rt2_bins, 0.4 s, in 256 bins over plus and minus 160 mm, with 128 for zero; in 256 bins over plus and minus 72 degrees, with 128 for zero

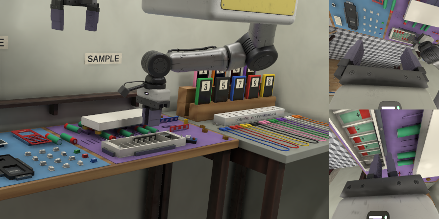R 357 -195 62, 0 0 -100, 100 -8 0, 16. L 420 52 333, 0 0 -100, 0 -100 0, 94. Base. Camera -563 778 405, 65 -73 -22, -73 -68 9

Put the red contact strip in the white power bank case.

0 143 49 132 128 128 128 212 128 128 128 128 128 128 0 128 128 128
